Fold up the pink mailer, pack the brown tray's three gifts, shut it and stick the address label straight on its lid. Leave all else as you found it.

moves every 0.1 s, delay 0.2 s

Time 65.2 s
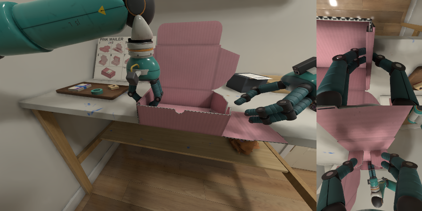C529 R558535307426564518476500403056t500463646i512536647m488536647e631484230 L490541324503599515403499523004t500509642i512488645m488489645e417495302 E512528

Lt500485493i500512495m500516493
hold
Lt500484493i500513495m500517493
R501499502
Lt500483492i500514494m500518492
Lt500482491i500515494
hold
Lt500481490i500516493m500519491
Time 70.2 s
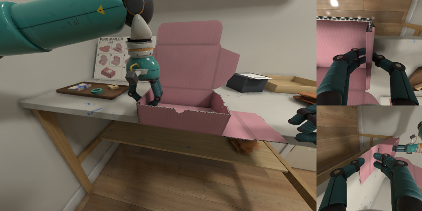C529 R575539289418552526448415507020t500481645i512518647m488518647e637471211 L490540324504599514403500524003t500509642i512489644m488489644e416495302 E512528

hold
hold
hold
hold
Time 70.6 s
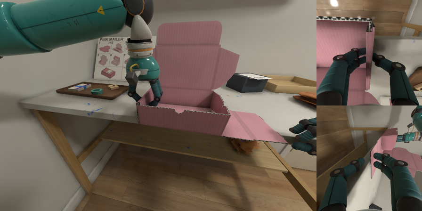C529 R580546290415539536461408508020t500481645i512518647m488518647e636484206 L490541324504599514403500524003t500509642i512489644m488490644e416495302 E512528

hold
R494504502500500501500t500501500i500499500m500498500
R488507503501500502500t500505499i500496499m500496499e496518499 Lt500480490m500523487
R486506503t500501500i500499500m500499500e496519498
R487502503500500501500t500504499i500496499m500496499e497512499
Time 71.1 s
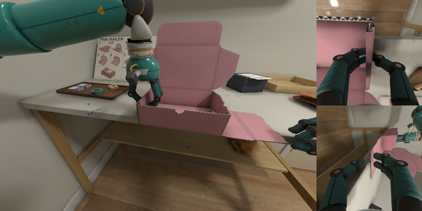C529 R579546290415539536461408508020t500481645i512518647m488517647e635485206 L490541324504599514403500524003t500509642i512489644m488490644e416495302 E512528

R487500504t500501500i500499500m500499500e498508501
R488500504t500503499i500498499m500497499e498506502
R492500502t500499500i500501500m500501500e499503501
Rt500502499i500498499m500498499e499501500
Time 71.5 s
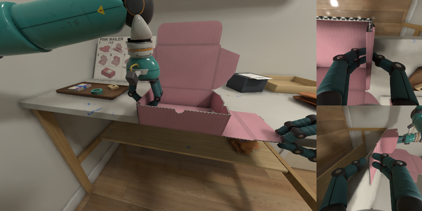C529 R573547292414537536463407508013t500484645i512514646m488514646e634491206 L491541324504599514403500524003t500509642i512489644m488490644e416495302 E512528

R500501501t500506498i500495499m500495499
Rt500501501i500499501m500498501
Rt500501502i500498501m500497501
Rt500501502i500498501m500497501
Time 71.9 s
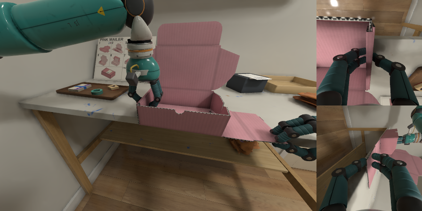C529 R571548292414537536463407508009t500487644i512513645m488512646e633492206 L490541324504599514403500524003t500509642i512489644m488490644e416495302 E512528

Rt500504500i500496500m500495500
Rt500505500i500495500m500495500
Rt500501500i500495500m500499500
Rt500503499i500498499m500498499
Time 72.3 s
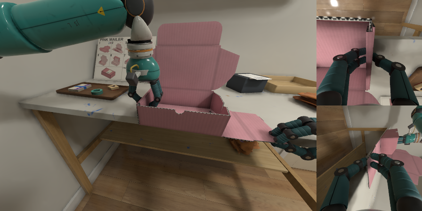C529 R571548292414537536463407508004t500489645i512510647m488509647e633493206 L491541324504599514403500524003t500509642i512489644m488490644e416495302 E512528

Rt500507496i500496497m500495497
Rt500511494i500493496m500492496
hold
R500499500500500499500t500510496m500492497
R499493500499500496500t500509496e503492499
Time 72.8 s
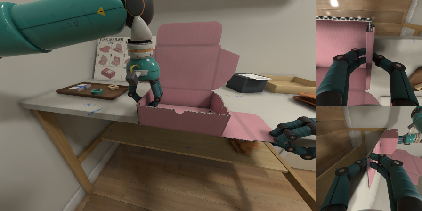C529 R571548292414537536463407508000t500491645i512509646m488507646e633493206 L491541324504599514403500524003t500509642i512489644m488490644e416495302 E512528

R497486501497500493500e505483499
R495478502496501491500
R492472503495501488500
R487470503494501486500
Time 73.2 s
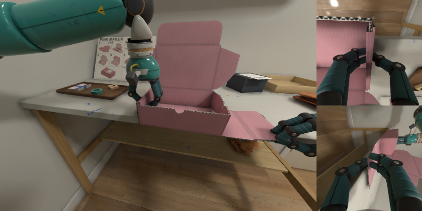C529 R570545292417542535458410510000t500491645i512508646m488507646e635489206 L490541324504599514403500524003t500510642i512489644m488490644e416495302 E512528

R483468504493501484500
R478468504493501484500
R473470505493500483500m500491496
R470474506492500483500
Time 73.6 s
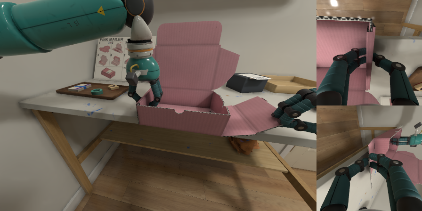C529 R566532293428562532440422517000t500492644i512507646m488507647e637471211 L490541324504599514403500524003t500510642i512489644m488490644e416495302 E512528

R468479508492501483500 Lm500524486
R466484509493502483500
R466489509493502484500m500489495
R469494508494501486500
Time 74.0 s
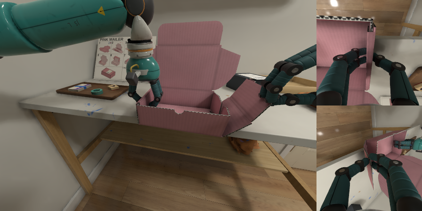C529 R556522295444579527425439524000t500492644i512507646m488508647e634465225 L490541324504599514403500524003t500510642i512489644m488490644e416495302 E512528

R474497506495501488500t500505498i500497498m500491496
R485500504t500502500i500499500m500497499
R494502502498500498500t500499500i500501500m500501500
Rt500497500i500502500m500501500
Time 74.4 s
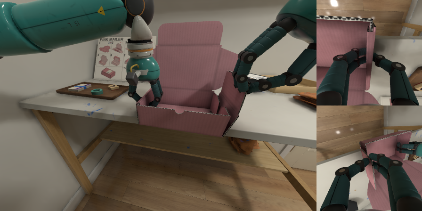C529 R544517299464591521414459530000t500493644i512507646m488509647e625466247 L491541324504599514403500524003t500510642i512489644m488490644e416495302 E512528

Rt500496500i500503499m500502499
Rt500495500i500504499m500503499
Ri500503500m500503500
hold
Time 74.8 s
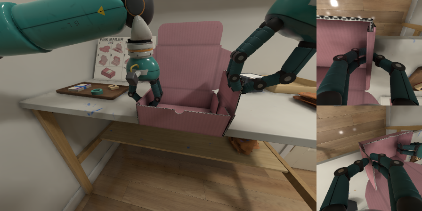C529 R541517299468593519412463531003t500490644i512509646m488511647e624467249 L491541324504599514403500524003t500510642i512489644m488490644e416495302 E512528

R502501500500500501500t500495501i500504501m500505500
R517502500502500508500t500493502i500505501
R533503500505499514500t500491502i500506501m500505500
R542501502506499515500t500484501i500512501m500511500
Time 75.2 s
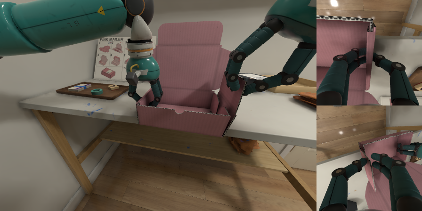C529 R542517299467592519413463531011t500485644i512513646m488515647e624467249 L491541324504599514403500524003t500510642i512489644m488490644e416495302 E512528

R543499505506499514500t500484500e518488449
R542501507506498513500t500493500i500508500
R540506507506497510500t500501500
R537515505505495507500t500505500
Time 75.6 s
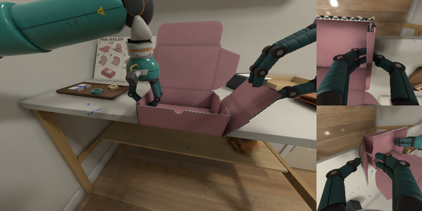C529 R557517300449582525422443526038t500469646i512524647m488525647e634464227 L490541324504599514403500524003t500510642i512489644m488490644e416495302 E512528

R533522504505493505500
R531525504505492504500
R528526503505493503500
R515528503504495502500
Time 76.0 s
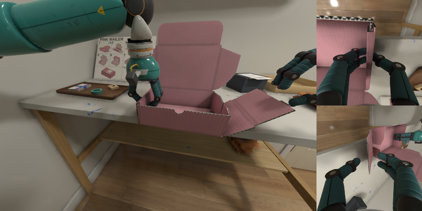C529 R573523302437573527428432516040t500471646i512527647m488527647e636466217 L491541324504599514403500524003t500510642i512489644m488490644e416495302 E512528

R501528504502497501500e498517506
R496518503
hold
hold
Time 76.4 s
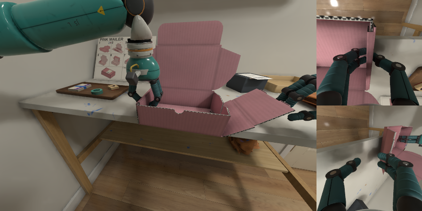C529 R580534303432569526430428507039t500471646i512527647m488527647e636474218 L490541324504599514403500524003t500510642i512489644m488490644e416495302 E512528

R500501500500500500500
R500501501
hold
R498499501
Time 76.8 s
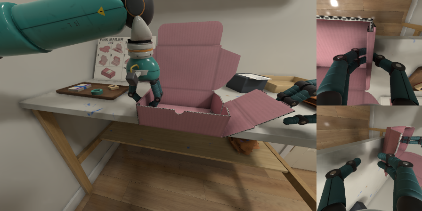C529 R579536303432569526430429506039t500471646i512527647m488527647e635475218 L491541324504599514403500524003t500510642i512489644m488490644e416495302 E512528

R486496503501500502500
R472492506501499504500
R466490507501499505500
R466490508501500505500
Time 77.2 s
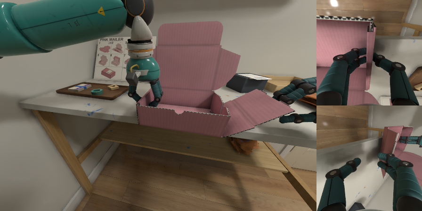C529 R575535303431567526432427506039t500471646i512527647m488527647e635475219 L491541324504599514403500524003t500510642i512489644m488490644e416495302 E512528

R465490508501500504500e496504515 Lt500480491
R466490508
R466491508500500501500
R466492508499500499500
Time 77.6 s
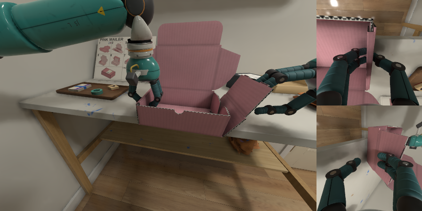C529 R560530307426562527436423504039t500471646i512527647m488527647e634478224 L491541324504599514403500524003t500510643i512489644m488490644e416495302 E512528

R467495508498501494500
R470499507497501489500
R476504505497502486500
R482508503496502485500i500505502
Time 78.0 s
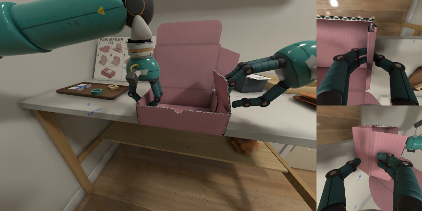C529 R546527310430567526432427506037t500471646i512524646m488527647e631478234 L490541324503599514403500524003t500510643i512490644m488490644e416495302 E512528

R490507502497502490500i500507502e491492519
R497504502499501496500i500506502
R500502501i500505502
hold
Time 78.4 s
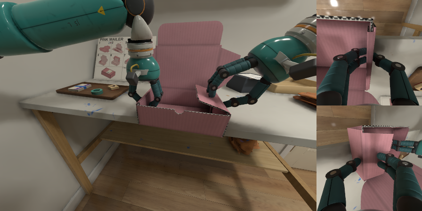C529 R540529311443578525421439510038t500471646i512525646m488527647e626474244 L491541324504599514403500524003t500510643i512489644m488490644e416495302 E512528

hold
R500501501
Ri500501500
hold
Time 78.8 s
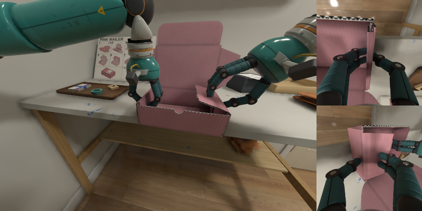C529 R540529311443578525421439511040t500471646i512529648m488527647e626474245 L491541324504599514403500524003t500510643i512490644m488490644e416495302 E512528

Ri500500499
Ri500499500
Ri500499500
Ri500498500
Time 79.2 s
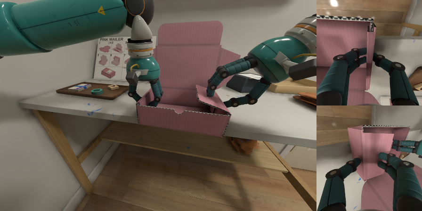C529 R540529311443578525421439511040t500471646i512529647m488527647e626474245 L491541324504599514403500524003t500510643i512490644m488490644e416495302 E512528

hold
Ri500497500
hold
hold
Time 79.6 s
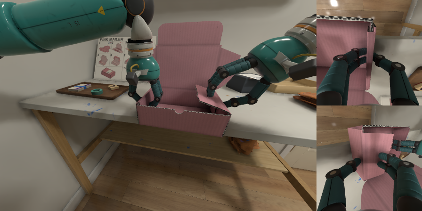C529 R540529311443578525421439511040t500471646i512529647m488527647e626474245 L491541324504599514403500524003t500510643i512490644m488490644e416495302 E512528

Ri500497500
Ri500496499
R499503501500500498500
R498508501498501491500t500501499
R497512502496502485500i500496499
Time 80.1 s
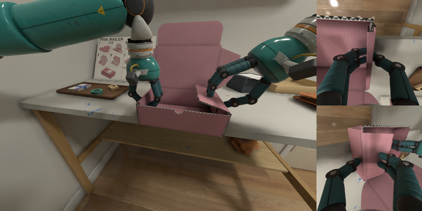C529 R540529311443578525421439511040t500471646i512529647m488527647e626474245 L491541324504599514403500524003t500510643i512490644m488490644e416495302 E512528

R496512502495503482500
R496511501495503481500
R496509500496503481500i500497500
R496509501496503481500t500500501
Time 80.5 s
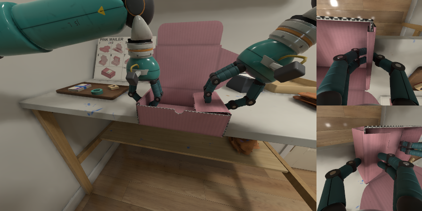C529 R540532311456587523413452514038t500472645i512527646m488527647e621472252 L491541324504599514403500524003t500510643i512490644m488490644e416495302 E512528

R496509501495503481500
R497508502495503481500i500500501m500499500
R498508502496502481500t500505499i500497500m500495499
R498508502496502481500
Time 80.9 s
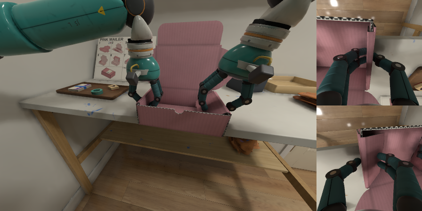C529 R538536311485597517404482521038t500472646i512526646m488527647e611470264 L491541324503599514403500524003t500510643i512490644m488490644e416495302 E512528

R499508502495503481500t500506498i500495499m500495499
R500507501496503484500t500505499m500496500e469495519
R501505500498501490500t500506499i500496500m500496500
R503503500499500497500t500506499i500496500m500496499
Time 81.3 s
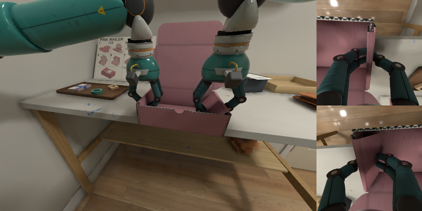C529 R539539312514598511404511525031t500475645i512524646m488523646e598469275 L491541324503599514403500524003t500510643i512490644m488490644e416495302 E512528

R504502499500500501500t500507499i500495500m500495499
R504501499500500503500t500507498i500494499m500494498
R504500499501499504500t500507498i500493498m500493498
R504500499501499504500t500507498i500492498m500492498
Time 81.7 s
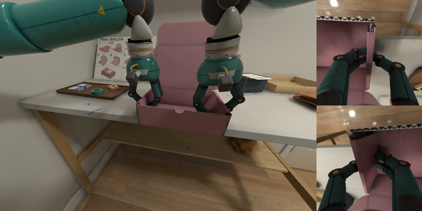C529 R540540311522597509405519526023t500480644i512520646m488520646e594468277 L491541324504599514403500524003t500510643i512490644m488490644e416495302 E512528

R503500500i500492498m500492498
Rt500506498i500492498m500492498
Rt500506499i500492498m500492498
Rt500507498i500491498m500491498
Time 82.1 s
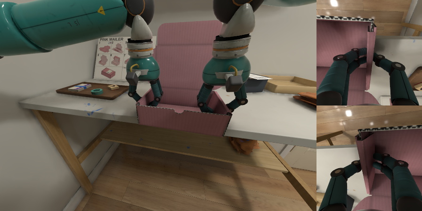C529 R541540311517598510404514525013t500486643i512516645m488516645e598468275 L491541324504599514403500524003t500510643i512490644m488490644e416495302 E512528

Rt500509497i500491497m500491497
R500501500500500501500t500510497i500490497m500490497
R500501500501500505500t500510496m500490496 L499505500
R500501500502499508500t500511496i500491497m500490496 L499504500t500480490m500525485
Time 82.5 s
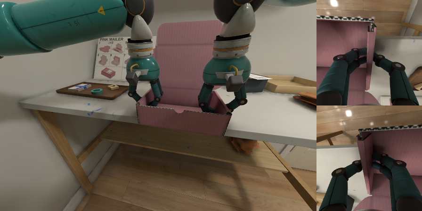C529 R541540311517598510404514525007t500488643i512512645m488512645e598468275 L491541324504599514403500524003t500510643i512490644m488490644e416495302 E512528

R500501500502498509500t500513495i500491496m500489496 L499503500
R500501500502499508500i500490496 L499502499
R500501500501499505500t500514494i500489495m500488495
Rt500515494i500488495m500486494 L500502500
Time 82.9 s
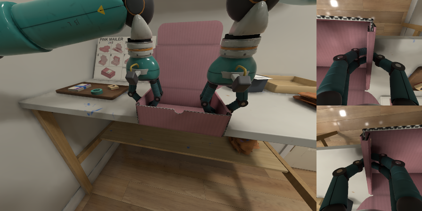C529 R541540311508599512403504524005t500489643i512510645m488510645e603469271 L490541324503599514403500524003t500510643i512489644m488490644e416495302 E512528

Rt500515493i500487494m500485493
Rt500516493i500486494
Rt500516492m500484493
Rt500517491i500485493m500483492 B502500500
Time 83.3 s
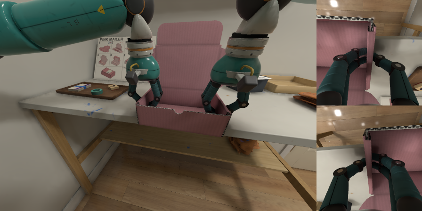C529 R542540311503599514403500523004t500490643i512510645m488510645e605469269 L490540324503599514403500524003t500510643i512490645m488490644e416495302 E512528

Rt500518491i500484493 B511501500
B526503500
Rt500516493i500486494m500484493 B540504500
R500503505 B547505500
B545504500
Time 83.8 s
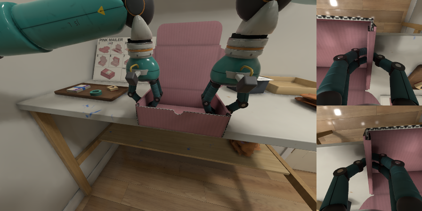C529 R541540311503599514403500523004t500490643i512510645m488510645e605470271 L490541324503599514403500524003t500510643i512490645m488490644e416495303 E512528

Rt500519490i500484492m500482491 B535503500
Rt500522489i500482491m500480490 B519502500
Rt500523487i500481490m500479489
Ri500480490
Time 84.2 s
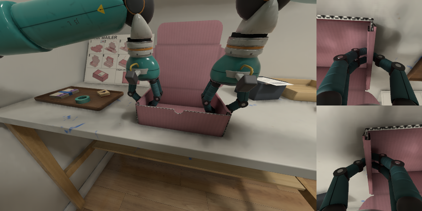C529 R541540311503599513403500523004t500489643i512510645m488510645e605469269 L490540324503599514403500524003t500510643i512490645m488490644e416494301 E512528

Rt500524486m500478488
Ri500480489
hold
hold
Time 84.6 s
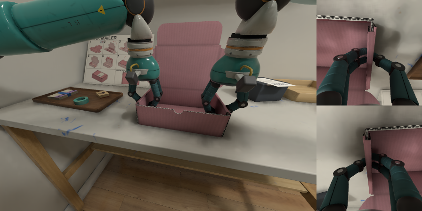C529 R541540311503599514403500523003t500490643i512510645m488510645e605470270 L490540324503599514403500524003t500510643i512490645m488490644e416495302 E512528

R500504500t500521489i500481491m500480490 L500504500t500482491i500515493m500522487
R500507500t500516492i500485493m500484492 L500507500t500487494i500511495m500519489
Rt500513494i500488494m500486493 Lt500490496i500508496m500517491
R501507502t500511496i500490496m500488495 L500507502t500492498i500506498m500515493
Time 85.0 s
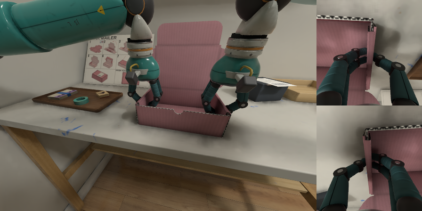C529 R541540311503599514403500523003t500490643i512510645m488510645e605470270 L490541324503599514403500524003t500510643i512490645m488490644e416495302 E512528

R503507507t500509496i500491496m500489495 L502506507t500493498i500504498m500513493
R506506514t500508497i500492497m500490496 L505505513t500493498i500503499m500511495
R509505523499499500500t500507498i500493497m500491496 L508504521500499500500t500493498i500502500m500509496
R512504529500499500500 L510503527500498500500t500494498i500501500m500508497
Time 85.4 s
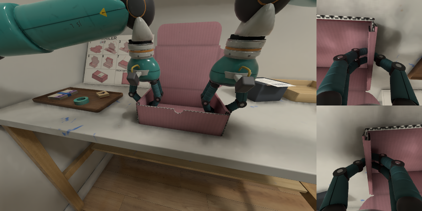C529 R542541313503599514403500523004t500489643i512510645m488510645e605470270 L491541326503599514403500524004t500512644i512490644m488491643e417495302 E512528

R513503532500499500500t500507498i500494498m500492497 L511502530t500493497m500507497
R513502532500499500500i500495498 L511501529500498500500t500493498i500501500
R510502526m500493497 L509500523i500502500m500508497
R507501517500499499500t500505499i500496499m500494498 L506500516t500494498i500502500m500506498
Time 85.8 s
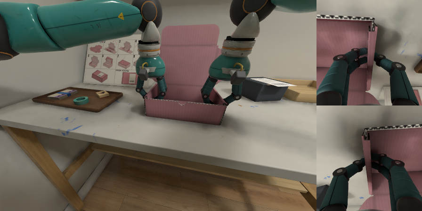C529 R546541324502599513402500522005t500488644i512510645m488509645e603470271 L495541336503599514402500522005t500512644i512489644m488491643e422494304 E512528

R504501508t500502499i500499499m500498499 Lt500498499i500501499m500502499
R502502503t500499500i500501500m500501500 L501501503t500501500i500499500m500499500
Rt500498500i500502500m500502500 Lt500502500i500498500m500498500
Rt500497500i500503500m500503500 Lt500503500i500497500m500497500
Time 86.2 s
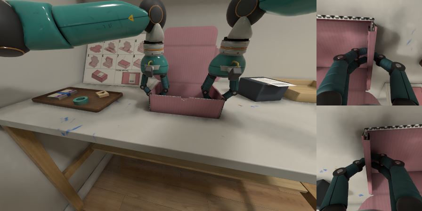C529 R548540330503599513402500520006t500487644i512510645m488510645e601470272 L497541341503599514402500521006t500513645i512489645m488490644e427492306 E512528

Rt500496500i500504500m500504500 Lt500504500i500496500m500496500
Rt500494501i500508501m500508501 Lt500507500i500492501m500492501
Rt500494501i500509501m500509501 Li500491501m500491502
Ri500508501m500509501 Lt500504500i500492501m500490502
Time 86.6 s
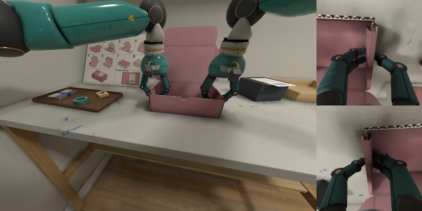C529 R548541330503599513402500520014t500483644i512515645m488515645e601471272 L497541342503599514402500521015t500517645i512485645m488485644e427492305 E512528

Ri500506501m500506501 Li500494501m500492502
Rt500498500m500502500 Lt500501501m500498501
Rm500498500 Lm500503500
Ri500499500 Li500501501
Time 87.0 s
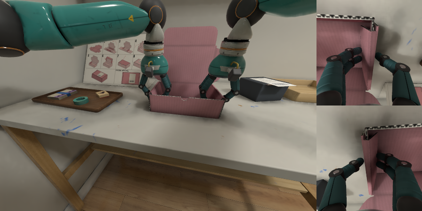C529 R549541330503599513402500520029t500478645i512525647m488524647e601471272 L497541342503599514402500521030t500522645i512475646m488475647e427492305 E512528

Rm500497500
Ri500498500m500497500 Li500503500m500503500
Ri500497500m500496500 Li500504500m500504500
Ri500497500 Li500504499
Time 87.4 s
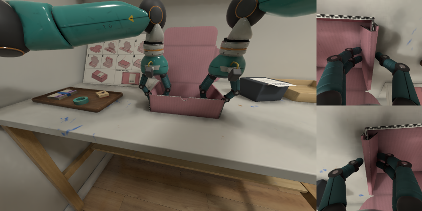C529 R549541330503599513402500520030t500477645i512525647m488523647e601471272 L497541342503599514402500521030t500522646i512475647m488476647e427492305 E512528

Ri500497500
R500501499i500497500m500497499 Li500503499m500503499
hold
hold
